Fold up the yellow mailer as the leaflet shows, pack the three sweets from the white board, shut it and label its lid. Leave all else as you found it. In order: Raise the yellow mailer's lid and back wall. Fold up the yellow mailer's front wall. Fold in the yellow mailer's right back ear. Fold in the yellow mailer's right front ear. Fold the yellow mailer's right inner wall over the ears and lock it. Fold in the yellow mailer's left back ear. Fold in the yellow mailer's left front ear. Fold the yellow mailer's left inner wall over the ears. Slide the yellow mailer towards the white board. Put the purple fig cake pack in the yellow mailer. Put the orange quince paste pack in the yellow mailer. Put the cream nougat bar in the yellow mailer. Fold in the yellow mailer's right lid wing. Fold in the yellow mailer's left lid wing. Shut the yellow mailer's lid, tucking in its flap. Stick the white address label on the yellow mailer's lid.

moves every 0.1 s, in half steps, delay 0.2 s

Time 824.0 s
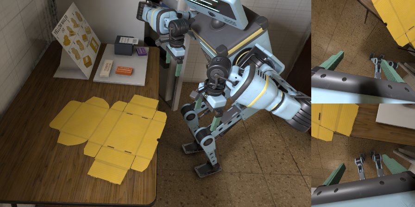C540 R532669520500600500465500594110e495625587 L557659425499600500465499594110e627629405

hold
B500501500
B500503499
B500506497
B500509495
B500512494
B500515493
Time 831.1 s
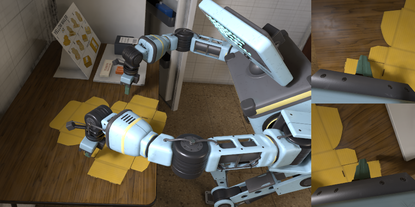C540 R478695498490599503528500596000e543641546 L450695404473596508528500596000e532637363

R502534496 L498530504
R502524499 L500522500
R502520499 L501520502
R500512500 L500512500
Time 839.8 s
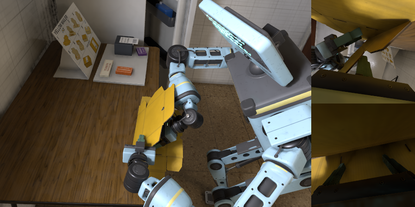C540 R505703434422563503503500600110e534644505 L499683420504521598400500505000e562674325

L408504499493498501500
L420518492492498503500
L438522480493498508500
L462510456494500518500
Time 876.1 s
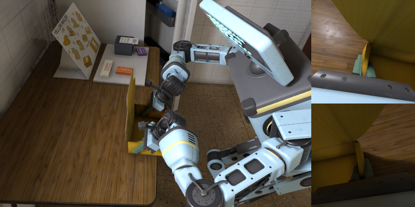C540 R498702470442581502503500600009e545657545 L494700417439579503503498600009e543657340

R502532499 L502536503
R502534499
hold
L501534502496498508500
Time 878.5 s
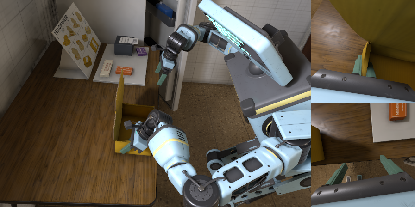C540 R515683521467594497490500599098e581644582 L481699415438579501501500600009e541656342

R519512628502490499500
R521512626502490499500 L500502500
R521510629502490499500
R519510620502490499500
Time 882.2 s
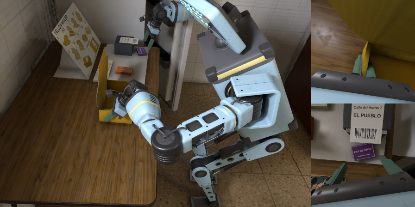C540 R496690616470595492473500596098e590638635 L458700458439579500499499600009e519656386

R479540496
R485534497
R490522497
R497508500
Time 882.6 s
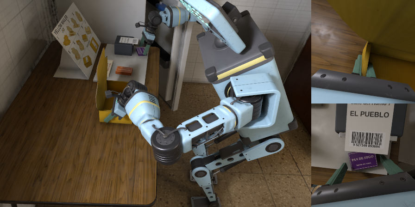C540 R491699615470595491472500596098e584641635 L458701458440580500499499600009e519656387

hold
hold
hold
R500500500500500500479 L499506498498500504531
hold
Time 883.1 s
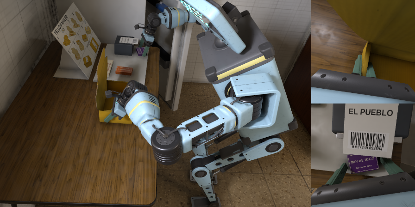C540 R490701615470595491472500596098e582642635 L458701458440580500499499600009e519656387

hold
hold
L500506500
hold
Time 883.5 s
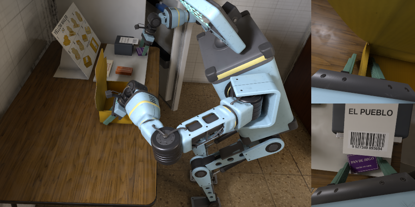C540 R490701615470595491472500596079e583642635 L458701458439580500499499600040e519656387

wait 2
R520478502 L517472502498498501500
R538456500 L532436502500496497500
R535450480500502500500 L536414500506494495500e498458488
R516460449 L535420493513490490500
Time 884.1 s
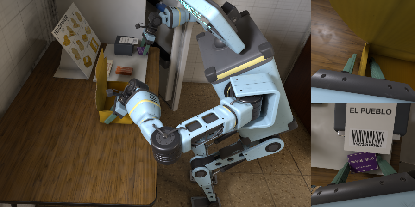C540 R493698615470595491473500596078e584641635 L460697458440580499498500600040e519656387

R497466416500504500500 L527430479531480481500
R490466391500506500500 L521438468550472470500
R483470378500506500500 L517442464559468468500
R474476377500506500500e405520481 L513444464561466467500e539496449
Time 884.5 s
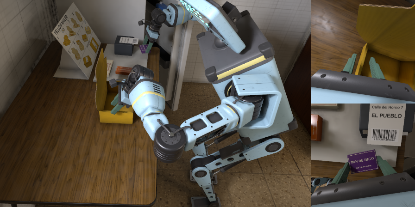C540 R496690602470595492475500597078e586640635 L467680455449585507486484598040e520649382

R467482378499508498500e392518470 L504446469558466464500e533496458
R464488378499508498500e385518458 L496448475557468462500e525500470
R463490379500508500500e386518450 L491454482555472459500
R463490379500508500500e386514437 L486456488552472456500
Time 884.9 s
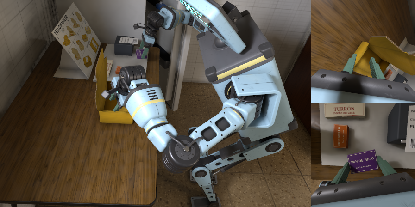C540 R490685576470595494480500598078e567644631 L469668448466588534456453576040e528648372

R463490379500510500500e388510426 L481456492552472453500
R463490379498510501500e393506414 L477458493552472453500
R463488379498508501500e403502406 L473462496551472455500
R463488376498508501500e410496400 L473460501551472455500
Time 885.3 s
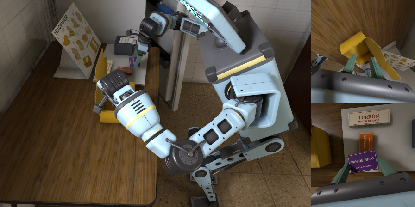C540 R482683550470595496487500599078e542647618 L466659445484577562426449544040e530649370

R467494378500508500500e421494397 L471470508548474451500
R471496377500506500500 L464474516546476451500
R477500375500506500500 L458484534543478445500
R481506380498506501500 L454496544541482445500
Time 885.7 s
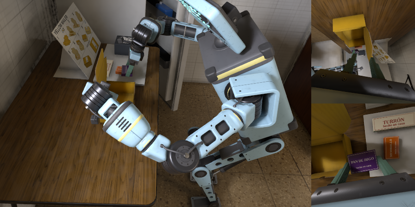C540 R475681523469595498493500600078e523646597 L459651446493554584405470511040e528653373

R487514400498504501500 L469502532525488465500
R490522426 L489500512
R495542455e492514461
R498564481e500526487
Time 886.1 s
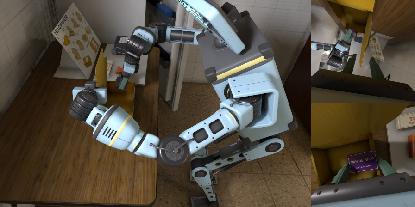C540 R471683500470595499497500600078e512647574 L451649452497534594400501497040e523657381

R499576496500502500500e506536501
R500574500e507538502
R500556500e506530501
R500538500e504520502
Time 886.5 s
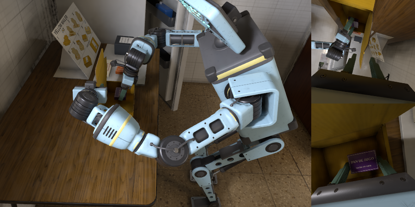C540 R471696495469595499498500600078e512652569 L452649453497534594400500497040e523657381

R500518500
hold
hold
R500502500500500500510
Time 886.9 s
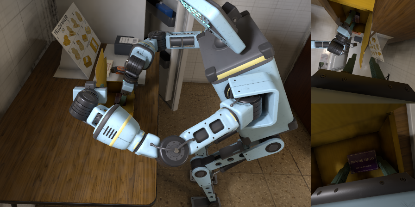C540 R471703495469595499498500600078e513657569 L452649452497534594400500497040e523657381

hold
hold
hold
R500474500
R500430500
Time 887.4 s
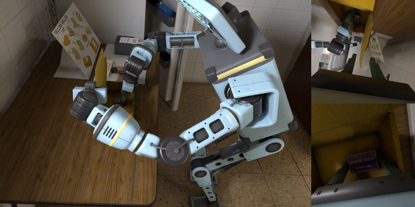C540 R471704495469595499498500600088e513657569 L452649452497534594400500497040e523657381

R501404502
R502410506e494450502
R500434523501500494500
R500462548500500484500
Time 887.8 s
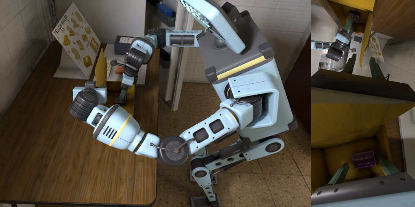C540 R471692495469595499498500600088e512651569 L452649452497534594400500497040e523657381

R502484577500502472500
R504494604501502463500e517494560
R503502620501504466500e525478577
R500508625500506474500e532482582
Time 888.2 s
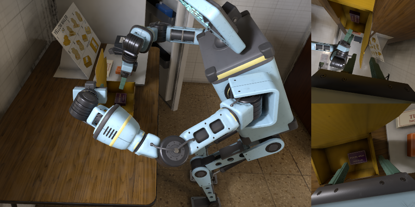C540 R471682505480598500498500600088e513646574 L452649452497534594400500497040e523657381

R497516625500508484500e537500578
R494524622499510493500e541512575
R493528620500510497500e543510570
R492528621500510500500 L500502500
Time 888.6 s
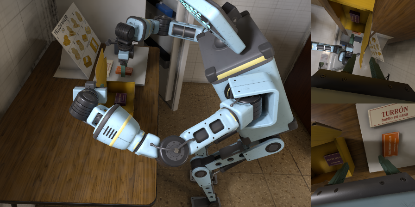C540 R471683531499600500502500600088e519644591 L452649452497534594400500496040e523657381

R492522593500508500500
R496508547
hold
R500500497
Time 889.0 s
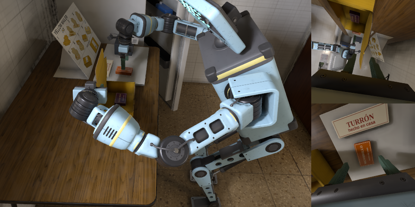C540 R469689556500600499509501600088e528646605 L452649452497534594400500496040e523657381

hold
hold
R499524498
R496548495
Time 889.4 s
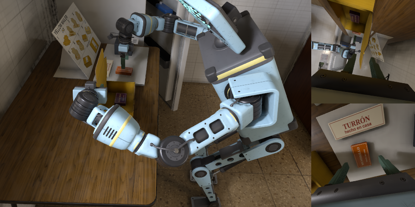C540 R469689557500600500509500600088e529646605 L452649452497534594400500497040e523657381

R496562495500498500500
R498554497
R499534498
R499512498
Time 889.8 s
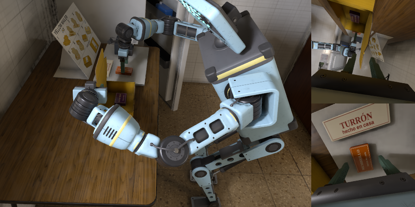C540 R469697556500600500509500600088e529650605 L452649452497534594400500497040e523657381

hold
hold
R500500500500500500463
hold
hold
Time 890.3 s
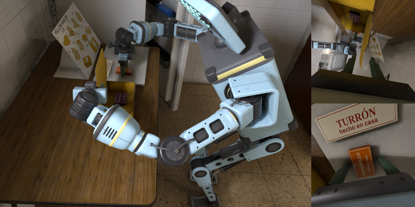C540 R469702556500600500508500600088e529652604 L452649452497534594400500497040e523657381

hold
hold
hold
hold
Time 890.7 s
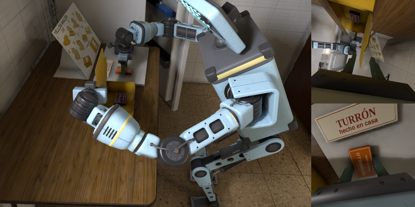C540 R469702556500600500508500600054e529652604 L452649452497534594400500497040e523657381

hold
R502462499
R503426495e494466499
R507418477500496500500e488460492
R517438454500494500500
R522454421500492500500
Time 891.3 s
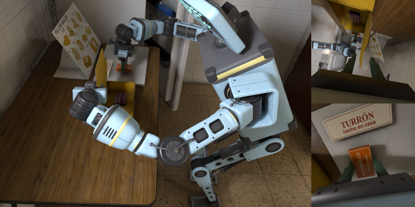C540 R469694555500600500508500600054e528649604 L452649452497534594400500497040e523657381

R524464395500490500500
R516478378500490500500
R508488371500492500500e452488413
R501496372e455488405
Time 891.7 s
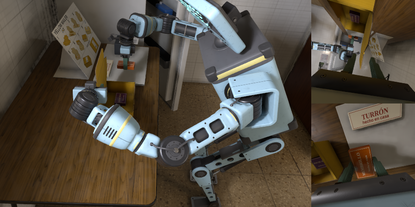C540 R473683540500600500502500600054e523644597 L452649452497534594400500497040e523657381

R496498373500498500500e462490400
R494502370
R492502371
R491502372
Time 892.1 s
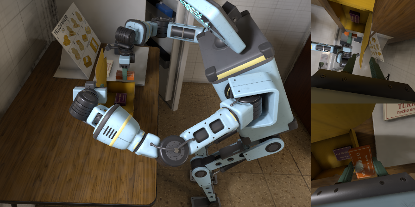C540 R474682512500600500499500600054e513642577 L452649452497534594400500497040e523657381

R490502378
R492508397498498501500
R492518419e505496419
R496542453e504508453
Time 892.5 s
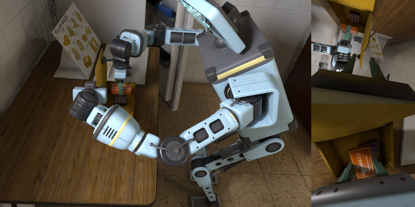C540 R472682485501600500498500600054e509641551 L452649452497534594400500497040e523657381

R498562478
R499576496500500500500
R497574500
R498558501
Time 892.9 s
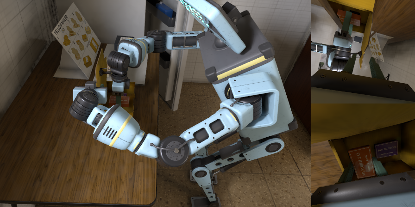C540 R472691473500600500498500600054e510644540 L452649452497534594400500497040e523657381

R500538500
R500518500
hold
hold
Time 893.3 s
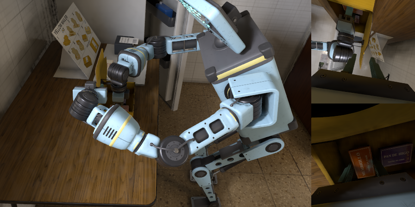C540 R471703473500600500498500600054e511651539 L452649452497534594400500497040e523657381

R498502501500500500515
hold
hold
R500500500
R500474500
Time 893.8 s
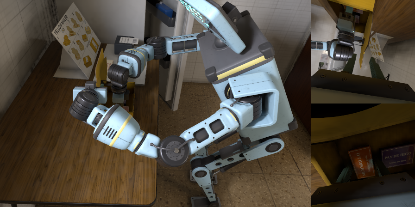C540 R471704473500600500497500600068e511651539 L452649452497534594400500497040e523657381

R500426500
R501400502
R502406506e497446505
R501432524500496500500
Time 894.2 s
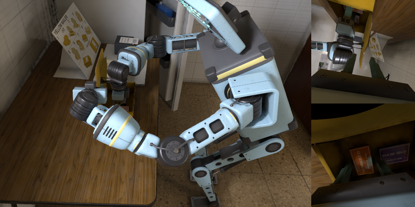C540 R471697473500600500498500600069e511648539 L452649452497534594400500497040e523657381

R501462553500488500500
R500484584500480500500
R501496611502474499500
R503500626502472499500e508506616
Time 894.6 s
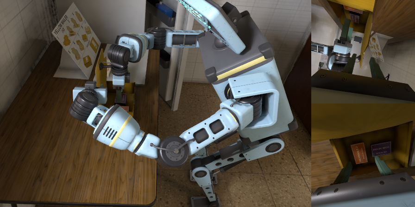C540 R471682478500600500493500600069e509640545 L452649452497534594400500497040e523657381

R503500630500470500500e517502622
R502498631500468500500
R502500631502468499500
R501502630500458497500
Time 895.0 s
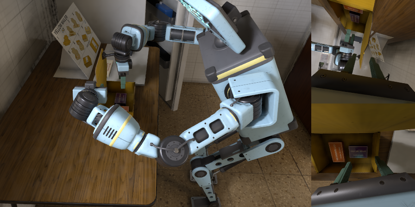C540 R472681504499600500473500596069e511641569 L452649452497534594400500497040e523657381

R498504629500440497500
R487508622502430499500e541496577
R474510615500426500500
R452514597500426500500
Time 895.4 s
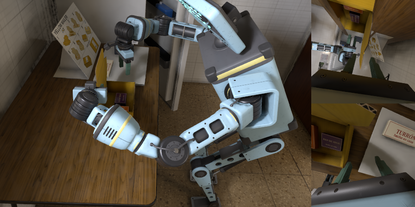C540 R471682532500600499444501583069e519643591 L452649452497534594400500497040e523657381

R426518577501428502500
R412522557503434500500
R411522542503440500500
R415520531501446502500
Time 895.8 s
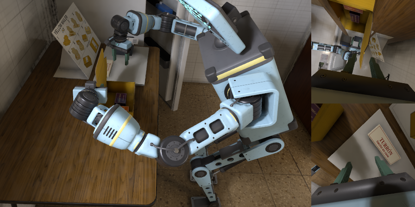C540 R462685553500600499409500542069e523643598 L452649452497534594400500496040e523657381

R435514524501460502500
R467506510501482502500
hold
hold
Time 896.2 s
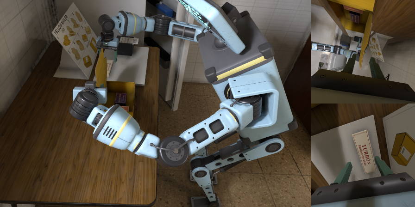C540 R445689561501600500400501506069e517642587 L452649452497534594400500496040e523657381

hold
hold
hold
R500500497
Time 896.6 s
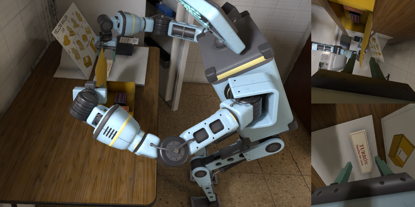C540 R444689561500600500400500504069e517642586 L452649452497534594400500497040e523657381

hold
hold
hold
R499524498 L500502526
R498548497e500516497 L500504551
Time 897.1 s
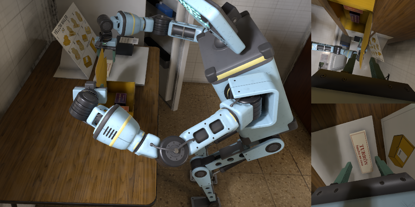C540 R444689561500600500400500504069e517642586 L452649452497534594400500497040e523657381

R496562498 L497508564
R497556500 L496506562
R500536500 L497508561
L499504557
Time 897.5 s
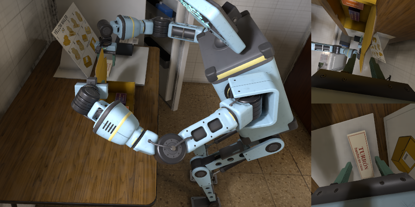C540 R443697560500600500400500504069e516645586 L451650461497534594400500497040e521658385

L500504536
L500500513
L500500500
hold
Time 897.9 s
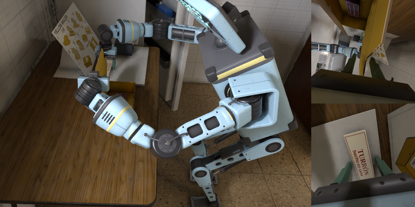C540 R443702560500600500400500504069e517648585 L451651472497534594400500497040e518659390

hold
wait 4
R498500501500498500478 L500500500500500500460
hold
R500500500500500500500
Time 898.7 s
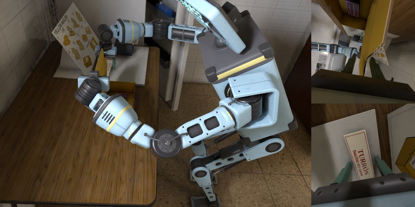C540 R443702560500600500400500504069e517648585 L451651472497534594400500497040e518659390

hold
hold
hold
R500500500500500500497
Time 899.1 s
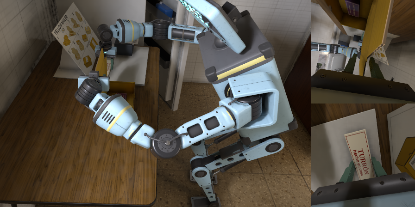C540 R443702561500600500400500503049e517648585 L451651472497534594400500497030e518659390

hold
hold
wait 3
R502464499
R506432498
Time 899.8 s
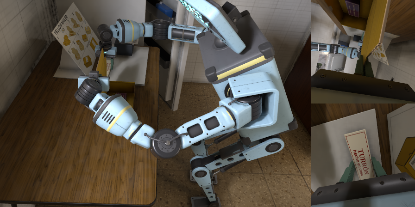C540 R443702561500600500400500503048e517648585 L451651472497534594400500497002e518659390

R518426494
R537448486500498500500
R564462475500496500500e524488550
R588472463500494500500e536496561
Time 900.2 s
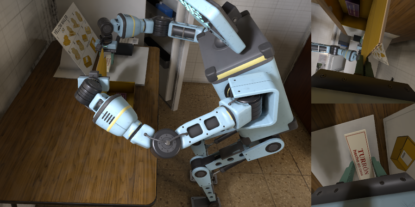C540 R445691560500600500400500503048e517643587 L451651472497534594400500497002e518659390

R598478450499494498500e533500551
R594482438499494498500e517498528
R575484418 Le499494496
R554488401
